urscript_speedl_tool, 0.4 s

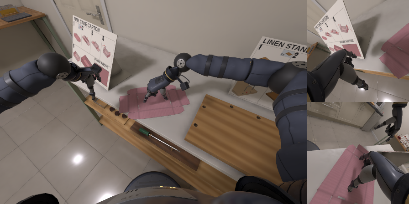R 11 467 371, -2 100 0, -99 -2 -15, 68, tips 15 -10 123, 15 102 125, 6 44 74, -10 40 66, -21 39 59. L -264 399 388, 0 100 0, 3 0 -100, 69, tips 15 11 123, 15 -102 125, 6 -44 74, -10 -41 66, -22 -39 60. Base. Head -4 53. Camera 517, 0 80 61, 100 0 0

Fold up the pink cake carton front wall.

speedl(in_tool([0.027, -0.022, 0.006, -0.03, -0.04, 0.68]), a=5) # right
rq_move(143) # right
set_thumb([0.000, 0.013, 0.000]) # right
set_index([0.003, -0.039, -0.046]) # right
set_middle([0.000, 0.000, 0.000]) # right
set_ring([0.000, 0.000, 0.000]) # right
set_little([0.000, 0.000, 0.000]) # right
speedl(in_tool([0.115, -0.004, 0.027, 0.02, -0.02, 0.71]), a=5) # left
rq_move(141) # left
set_thumb([0.001, -0.032, -0.016]) # left
set_index([0.000, 0.019, -0.021]) # left
set_middle([0.000, 0.000, 0.000]) # left
set_ring([0.000, 0.000, 0.000]) # left
set_little([0.000, 0.000, 0.000]) # left
set_base([0.000, 0.000, 0.000])
set_head([0.00, 0.00])
